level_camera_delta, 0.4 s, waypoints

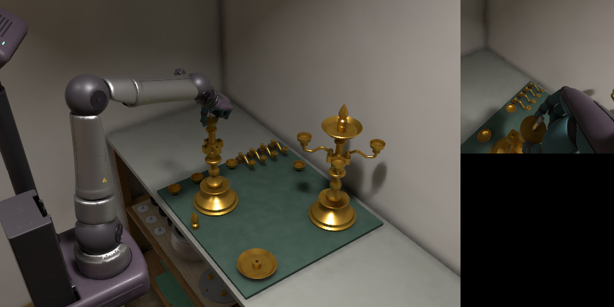R -86 898 1423, -21 96 21, 69 0 72, 26, tips 15 18 124, 15 72 125, 6 45 63, -10 43 56, -22 41 51. Base. Camera 1258, -2 59 81, 100 3 0

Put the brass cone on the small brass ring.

R500500500500500500511t500492500i500510500m500499505r500498504l500500503 B500500500
